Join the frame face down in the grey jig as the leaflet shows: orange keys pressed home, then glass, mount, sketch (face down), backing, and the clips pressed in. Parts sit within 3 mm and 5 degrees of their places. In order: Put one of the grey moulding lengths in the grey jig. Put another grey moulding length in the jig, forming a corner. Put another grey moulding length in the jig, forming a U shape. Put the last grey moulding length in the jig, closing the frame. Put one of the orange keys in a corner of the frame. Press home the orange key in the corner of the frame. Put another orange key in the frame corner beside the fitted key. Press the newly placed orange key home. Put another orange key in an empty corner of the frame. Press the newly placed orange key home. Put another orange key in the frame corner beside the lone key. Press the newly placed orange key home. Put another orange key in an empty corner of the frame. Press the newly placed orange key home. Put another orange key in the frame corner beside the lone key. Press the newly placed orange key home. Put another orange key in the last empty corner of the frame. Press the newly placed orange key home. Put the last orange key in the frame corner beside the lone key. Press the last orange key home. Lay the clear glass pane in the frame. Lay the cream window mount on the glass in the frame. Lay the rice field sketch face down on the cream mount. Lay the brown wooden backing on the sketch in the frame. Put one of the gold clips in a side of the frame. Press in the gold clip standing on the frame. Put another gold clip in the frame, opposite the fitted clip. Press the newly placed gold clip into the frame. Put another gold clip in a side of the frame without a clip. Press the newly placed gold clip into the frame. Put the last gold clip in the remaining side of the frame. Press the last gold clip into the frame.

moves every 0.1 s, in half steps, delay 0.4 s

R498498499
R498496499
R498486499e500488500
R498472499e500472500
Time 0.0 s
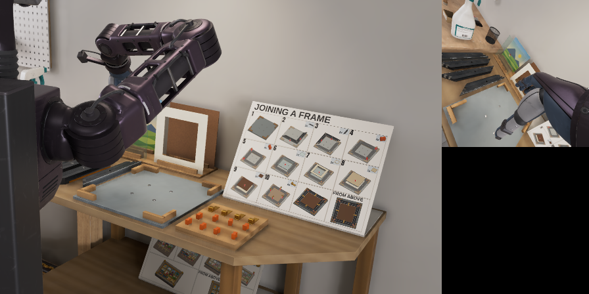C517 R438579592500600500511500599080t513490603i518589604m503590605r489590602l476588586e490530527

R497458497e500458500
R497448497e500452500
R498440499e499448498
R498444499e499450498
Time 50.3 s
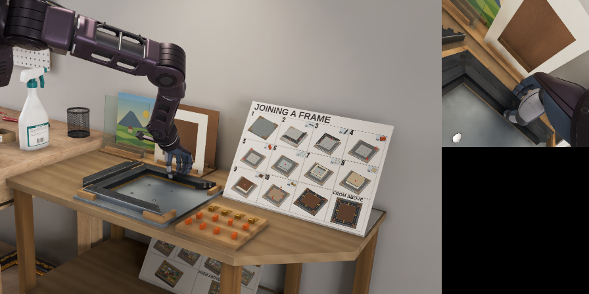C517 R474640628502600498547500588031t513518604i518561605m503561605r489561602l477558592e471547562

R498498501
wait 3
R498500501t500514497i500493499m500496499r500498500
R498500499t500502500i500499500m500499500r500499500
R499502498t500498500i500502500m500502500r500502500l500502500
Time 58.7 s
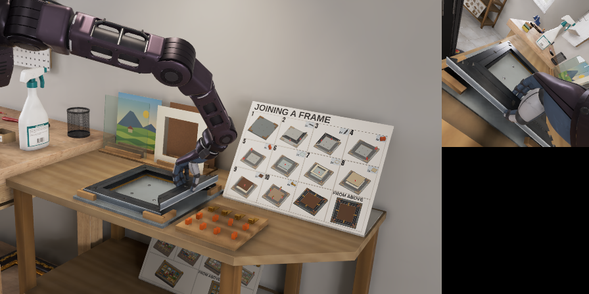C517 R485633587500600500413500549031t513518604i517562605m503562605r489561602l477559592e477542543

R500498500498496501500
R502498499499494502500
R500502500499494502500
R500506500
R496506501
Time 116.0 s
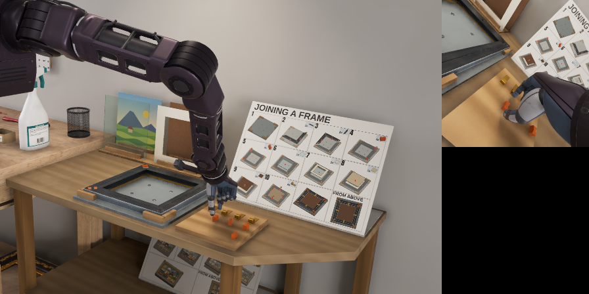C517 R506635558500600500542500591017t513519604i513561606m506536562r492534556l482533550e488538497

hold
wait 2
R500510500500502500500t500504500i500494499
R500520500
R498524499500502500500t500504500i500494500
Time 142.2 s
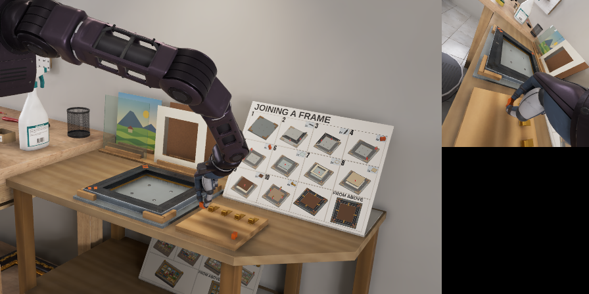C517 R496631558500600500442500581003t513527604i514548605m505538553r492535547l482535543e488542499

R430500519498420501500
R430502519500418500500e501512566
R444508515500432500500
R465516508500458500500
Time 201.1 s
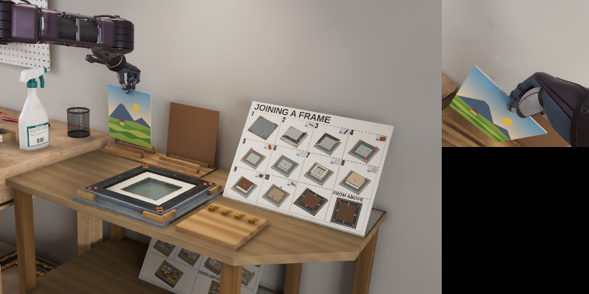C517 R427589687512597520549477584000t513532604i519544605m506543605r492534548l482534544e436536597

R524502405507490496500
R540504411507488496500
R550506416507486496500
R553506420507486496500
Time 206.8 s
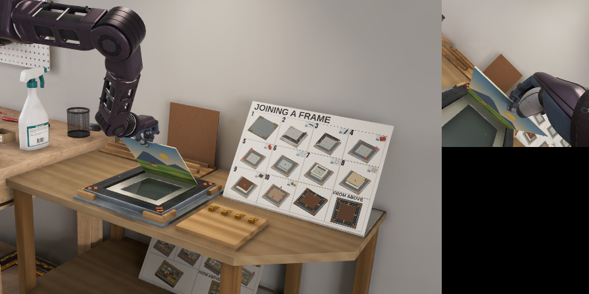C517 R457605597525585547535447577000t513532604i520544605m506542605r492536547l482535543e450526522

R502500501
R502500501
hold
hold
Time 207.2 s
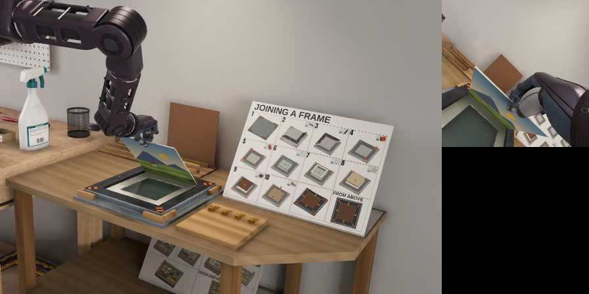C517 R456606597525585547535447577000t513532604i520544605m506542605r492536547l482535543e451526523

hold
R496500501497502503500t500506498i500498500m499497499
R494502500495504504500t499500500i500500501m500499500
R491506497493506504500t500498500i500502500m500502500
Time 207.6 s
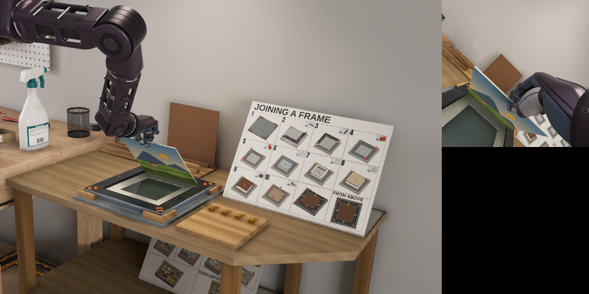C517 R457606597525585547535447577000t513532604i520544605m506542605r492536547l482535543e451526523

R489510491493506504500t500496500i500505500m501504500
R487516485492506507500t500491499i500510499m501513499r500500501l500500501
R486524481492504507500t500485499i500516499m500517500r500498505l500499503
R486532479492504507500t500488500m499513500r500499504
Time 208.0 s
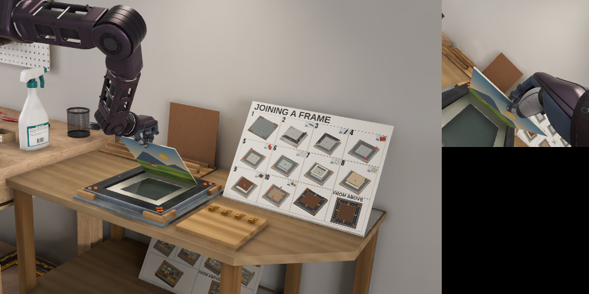C517 R456606597524586544537449578001t512530605i520545606m506543605r492536547l482535543e450525523

R485538477493506506500r500498504l501499504
R486544479493506506500r500500504l500500503
R487548483493504504500r500500504
R488552487493504504500t500502500
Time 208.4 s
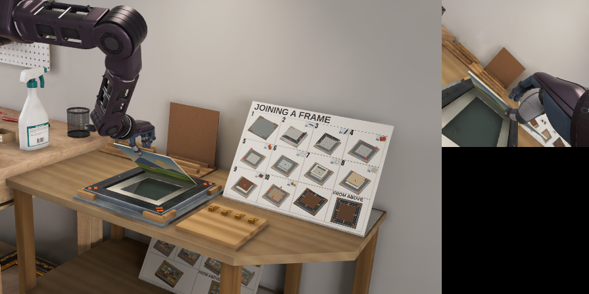C517 R454610594522589539542455579025t512518604i520555606m506557605r492534550l482534545e451526524

R490552488495504504500l500500501
R490554488t500503500l501499502e502536549
R490554488498500501500e500540542
R491546492t500503500e496540522
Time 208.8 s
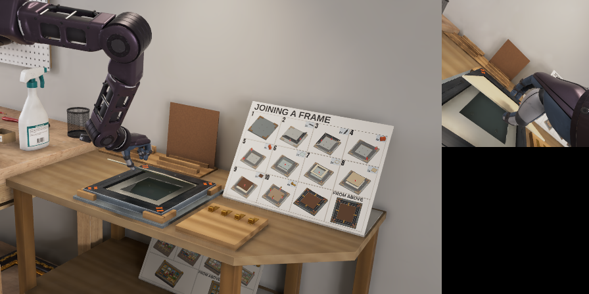C517 R452619589520592534546460579035t512513604i520560605m505561605r492534554l482534548e452529530

R494538493
R496528495
R496520499
R498510499
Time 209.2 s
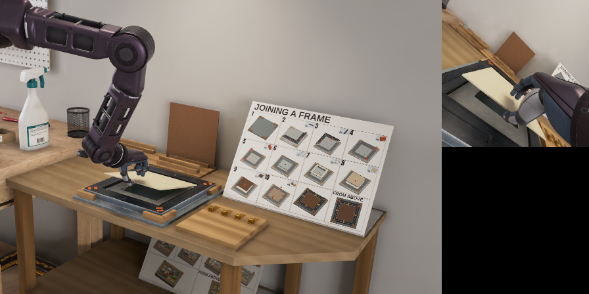C517 R450629587519593533547462580033t512515605i520560605m505561605r492534555l482533550e454536540

R498504499
R496500495t501501500
R494498493
R491498490
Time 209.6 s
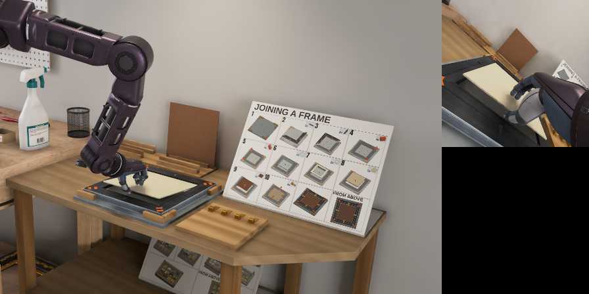C517 R450635586519593533547462579031t512516605i520560605m505561605r492534555l482533550e453541543

R491496490
R494488493t500501500
R497478497
R496470499
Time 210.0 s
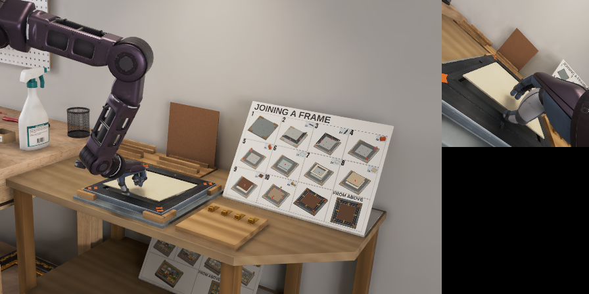C517 R449635585519593533548462580031t513517605i520560605m505561605r492534555l482533550e453542543

R496470499t499500500
R498480501
hold
hold
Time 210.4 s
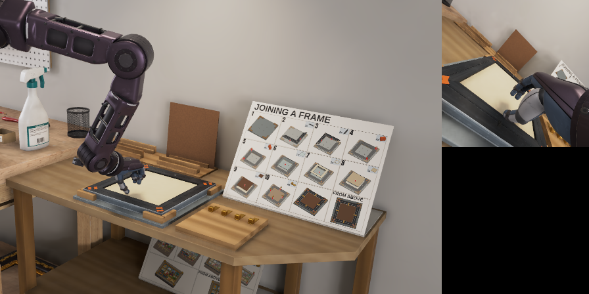C517 R448632584519593532548462580030t513518605i520560605m505561605r492534555l482533550e453540542

hold
hold
hold
R497502503
hold
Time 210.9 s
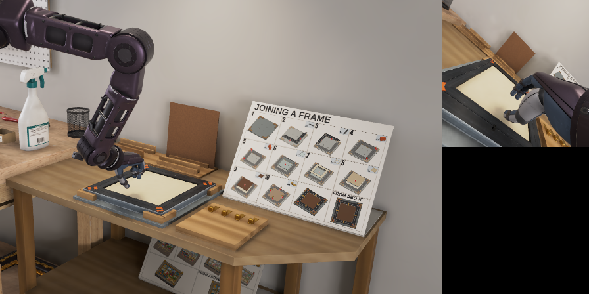C517 R448629583519593532548462580030t512518605i520560605m505561605r492534555l482533550e453536539

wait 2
R514478542t500505500i500496500m500496500
R528458581
R538444606501500498500t500505500i500496500m500496500
R536444606t500501500i501500500m499500500
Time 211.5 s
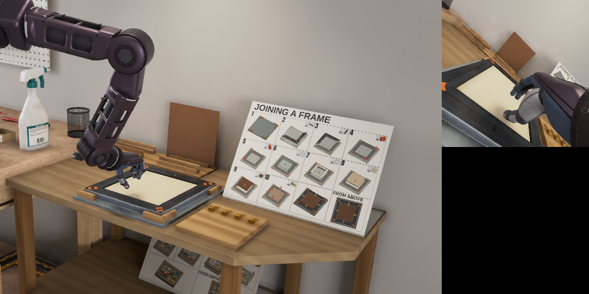C517 R448629584519593532548462580030t512518605i520560605m505561605r492534555l482533550e453537539

R538444606502500499500t500505499i500498500m500498500l500500499
R536444606502500499500t500502500i500497500m500497500l500499500
R538444606504500499500t500503499i500498499m500498499l500500499
R536444606t500500501i500499500m500498500l500500501
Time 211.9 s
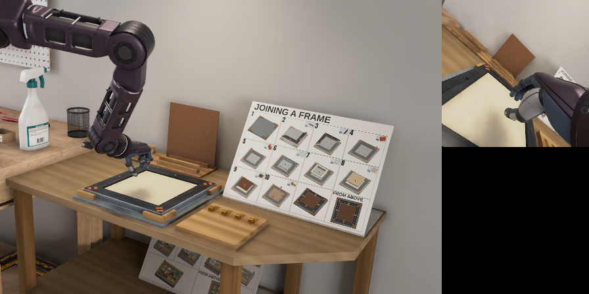C517 R453623596519593533547462580022t513522605i519556605m505557605r492534555l482533550e454533538

R536444606t500503499i500499500m500499500l500501500
R535444604501500498500t501507498i500496499m500497499r500500498l500500498
R535444604t500499500i500499500m500500501r500500501l501500500
R537444604503500497500i500501501m500501501r500500501l500500501
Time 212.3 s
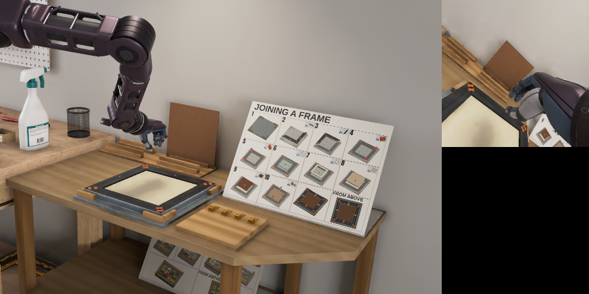C517 R461612617520592534547461579016t513525604i520554605m505554605r492534555l482532550e454532540

R538444606i500502501m500501501
R538444606
R534448600
R532456593501502498500
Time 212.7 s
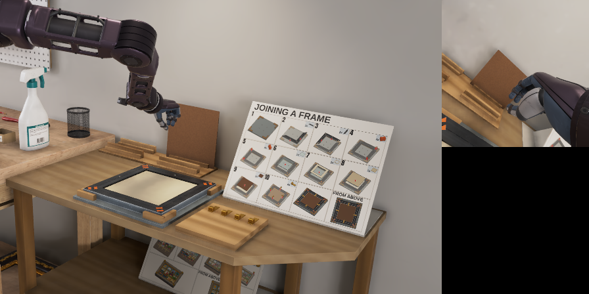C517 R468602638520592534547460579010t513529603i520552604m505553604r492534554l482533549e454534548

R530476579
R531496568e475506576
R529516556e471512571
R526522545501500498500e471516563
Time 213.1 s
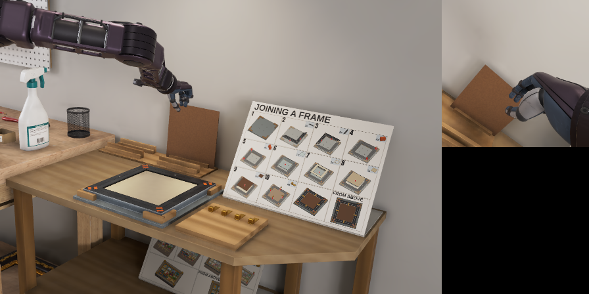C517 R476591658521591536546459578016t513525604i520553605m505554605r492534556l482533550e453536561

R516518525e480510544
Re491502517
R499500498
Rm500502500
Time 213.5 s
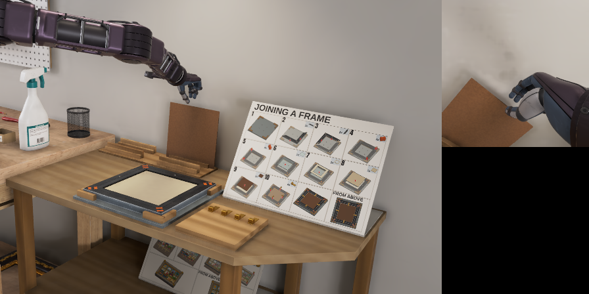C517 R482589673521591536547458578016t513525604i520553605m505554605r492534556l482533550e448537576

hold
R498506499
R497514497
R497522497
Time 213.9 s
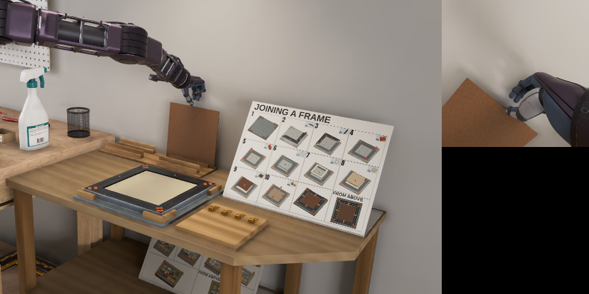C517 R484591676522590537546457578015t513525604i520553605m505553605r492534556l482533550e445538582

R498526499
R498522499
R496522499
R498514499
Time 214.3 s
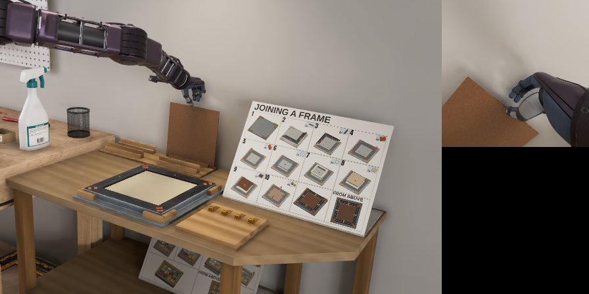C517 R484592676522590537546457578016t513525604i520553605m505554605r492534556l482533550e445539582

hold
hold
R498498499
hold
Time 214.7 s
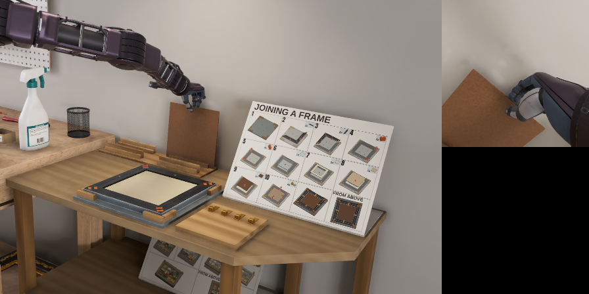C517 R484597676522590536546457578016t513525604i520553605m505554605r492534556l482533550e444542583

hold
hold
hold
R495496497
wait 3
R494498495492500507500t500505500i500495500m500495500
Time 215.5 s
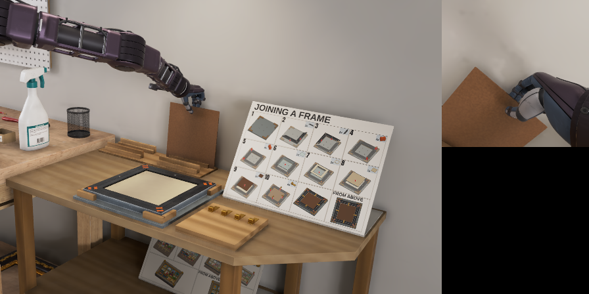C517 R484598676522591536546458578016t513525604i520553605m505554605r492534556l482533550e444543583

R494498493483500511500
R493496492479500513500t500505500i500494500m500495500
R495494491478500511500t500504500i500494500m500495500
R493494492479500513500t500504500i500494500m500495500e490478524
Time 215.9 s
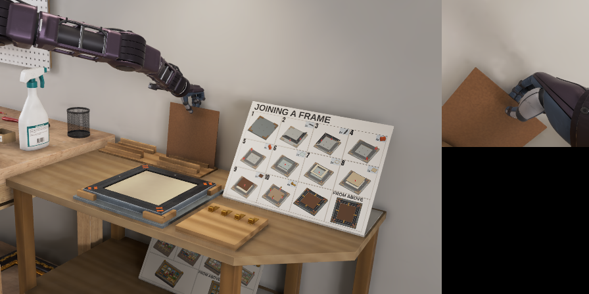C517 R484598676522591536546458578016t513525604i520553605m505554605r492534556l482533550e444543583

R493494492479500513500t500504500i500495500m500495500e490494515
R491498492486500510500t500501500m500499500
Rt501506498i499496498m500499499r500500499l501500499
Rt501511496i498495498m500497498r500500497l501500498
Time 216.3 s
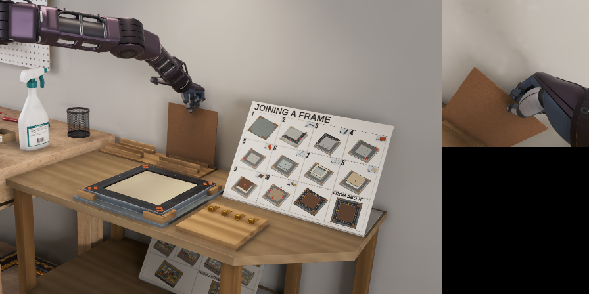C517 R484598674514596523549473583003t513531605i520546606m505547605r492534556l482533550e443535588

R496498499t502513495i498494497m500495497
Rl500500498
Ri498492497m499494497r500500498l500500498
Rr500500498
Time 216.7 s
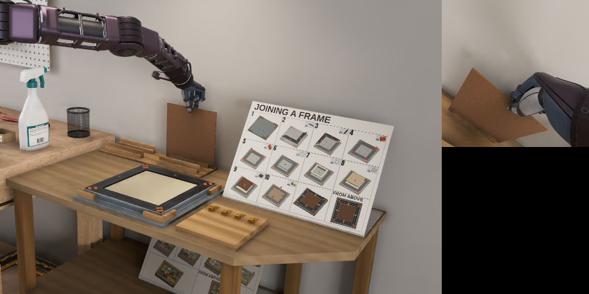C517 R483598673509598515550483585000t513532605i520544606m505545605r492534555l482533550e442534590

Rr500500498l501500498
hold
R494496495m500495498r500500498l500500498
hold
R496496495
Rr500501498l500501498
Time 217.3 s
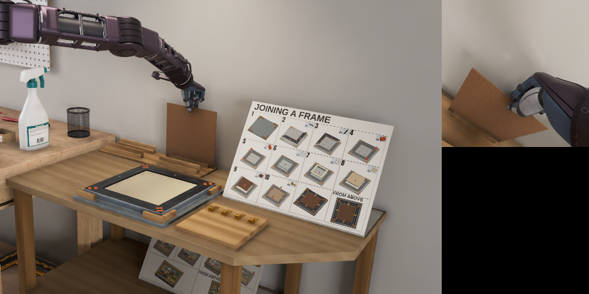C517 R483598674509598515551483585000t513533604i520544606m505544605r492534551l482533547e441534590

hold
hold
R495472497
R493450492r499501499l500501500
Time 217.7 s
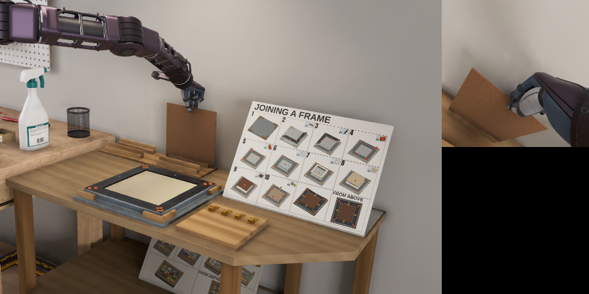C517 R483598673509598515551483584000t513533604i520544606m505544605r492534549l482533545e442534590

R482448468501500498500
R464464436503500497500
R447480407507500496500
R436488390511500495500
R432490384511500495500
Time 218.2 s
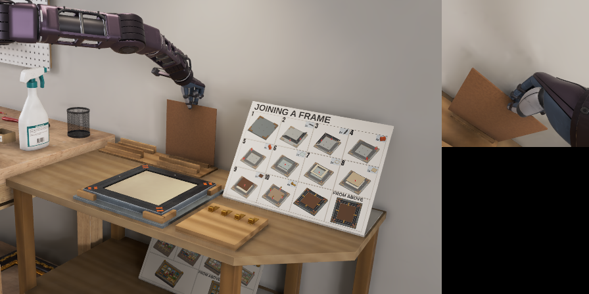C517 R482594673509598515551482584000t513533604i520544606m505544605r492535548l482534543e443531588

R434490384511498495500
R444494389511496495500
R456500392515492494500
R473508393516486491500
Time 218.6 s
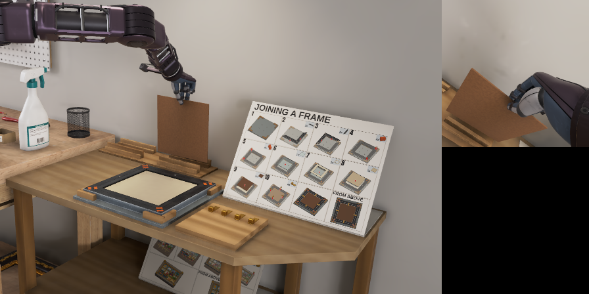C517 R474589658512597519550477584000t513533604i520544606m505544605r491536547l482535543e452526567

R487512393520480490500e475516372
R498512394522476489500
R500514400522474491500
R500516416513482496500
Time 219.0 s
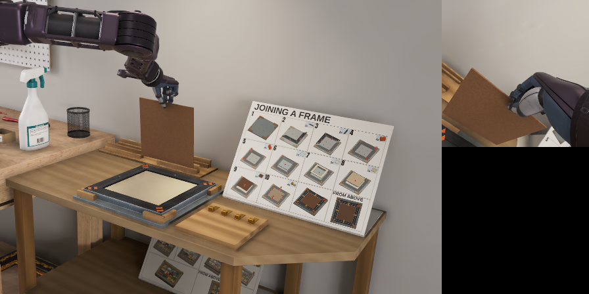C517 R464587636516595528547467582000t513533604i520544606m505544605r491536547l482535543e454529542

R500514435506490498500
R502510449
R502506458
R502502472
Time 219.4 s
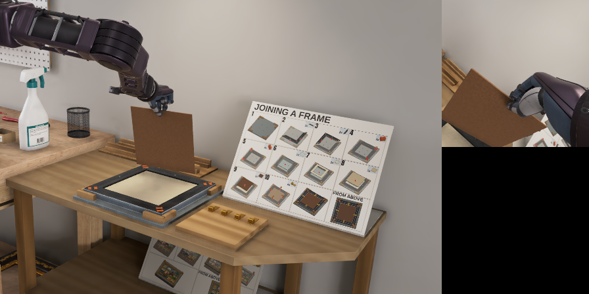C517 R463589616517588544532452582000t513533604i520544606m506545605r491536547l482535543e448533517

hold
hold
hold
R497500503
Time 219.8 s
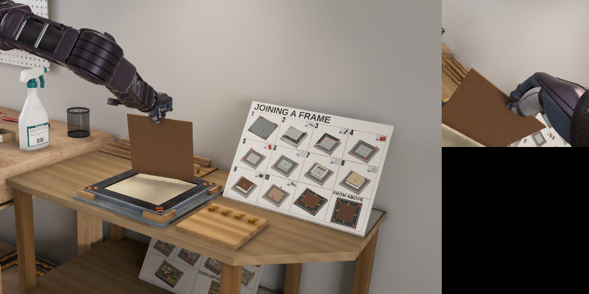C517 R463591605516587547528450582000t513533604i520544606m506545605r491536547l482535543e441537505

R497500505
R501502510
R503504516500502500500
R504504520
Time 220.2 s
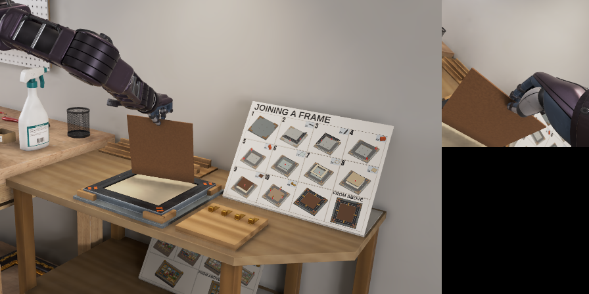C517 R464591603516587547528450582000t513533604i520544606m506545605r491536547l482535543e440537504

R503506516500502500500
R501510510
R499512498
R501510483
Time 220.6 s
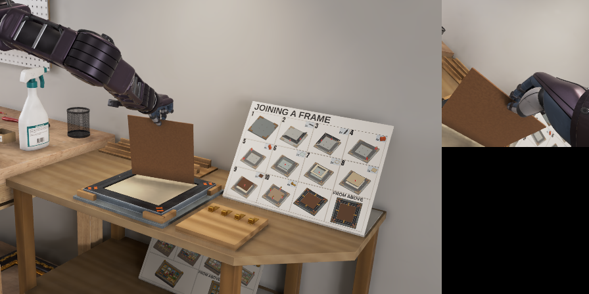C517 R464592605516587547528450582000t513533604i520544606m506545605r491536547l482535543e441538505

R499508469
R495512462
R490516459502500499500i499494498m499494497r500501500
R488518460
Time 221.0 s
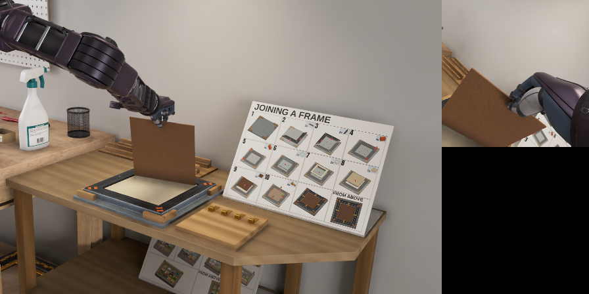C517 R465594607516587547529450582000t513533604i520544606m506545605r491536547l482535543e442539507

R488522460502502499500
R489524464501500498500
R490526465504500499500
R488528466
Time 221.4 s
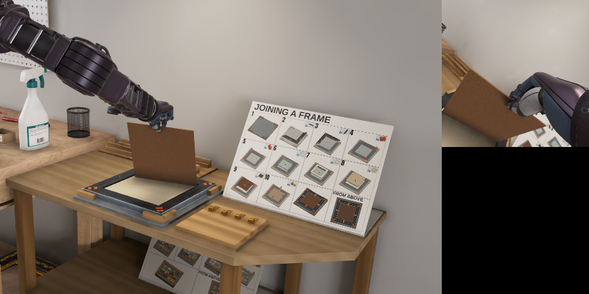C517 R464596600517586548529450581000t513533604i520543606m505545605r491536547l482535543e437542501

R487526477502504499500
R486520496500508500500
R486510515500514500500
R483504526500520500500
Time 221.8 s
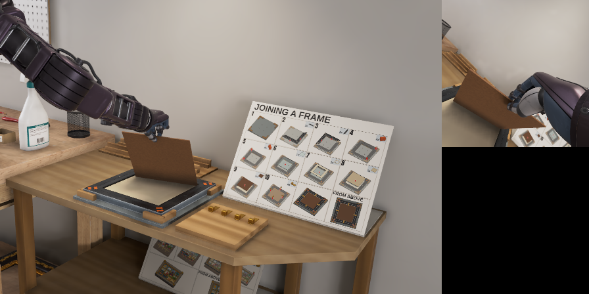C517 R462601592518585549529448580000t512533604i521543606m505544605r491536547l482535543e428549494

R486498529501524498500e497526511
R485498527499524498500e468564512
R485498527498518501500e450584515
R485500525499514502500e456574519
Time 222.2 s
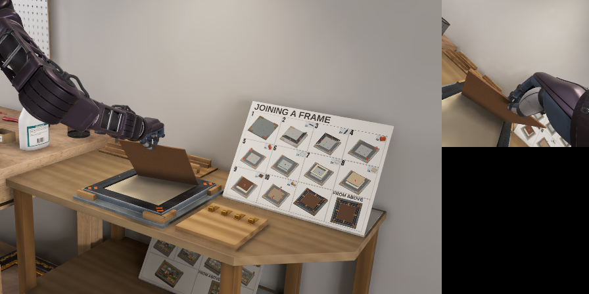C517 R460605589520585549533447578000t513532604i520543606m505544605r491536547l482535543e424554492

R490498522498508501500e476544518
hold
hold
hold
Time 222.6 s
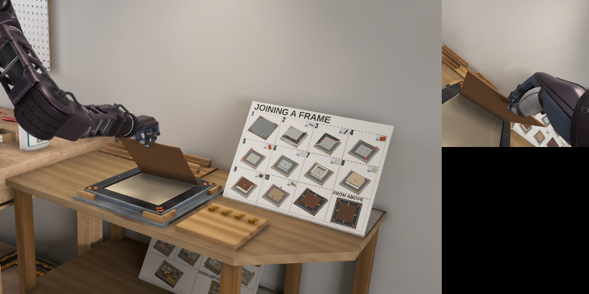C517 R458605594528585546544447572000t513532604i520543606m505544605r491536547l482535543e419564495

hold
hold
R498500501
R499500498
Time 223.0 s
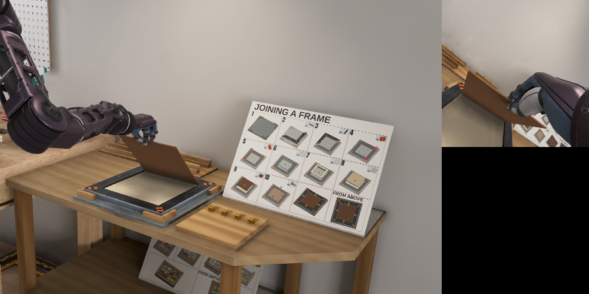C517 R457605597529585544547447571000t513532604i520543606m505544605r491536547l482535543e415570497

R501502498500502500500
hold
R501500504
R500500506m500496498
R500500508
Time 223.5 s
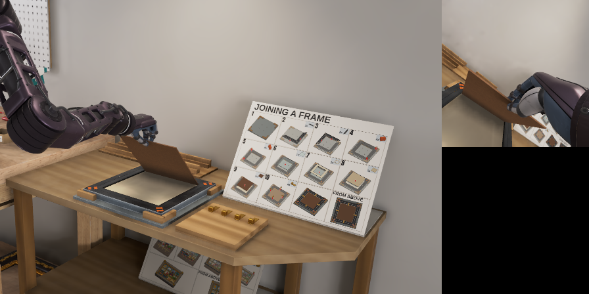C517 R457605596529585544547447571000t513532604i520543606m505544605r491536547l482535543e415570496

R498500509
hold
hold
hold
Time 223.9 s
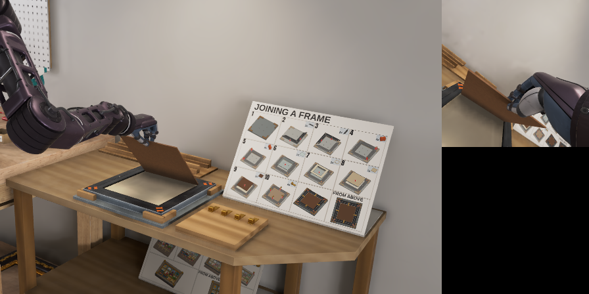C517 R457605596529585544547447570000t513532604i520543606m505544605r491536547l482535543e415570497

R495502504496498501500t502510497i498496498m500497499e501504502
R490504503495498504500t500503499i499499499m500499499e501502502
R487508500493498504500t500499500i500501500m500501500e502498499
R488512493493498504500t500497500i501503500m500503500e503492495
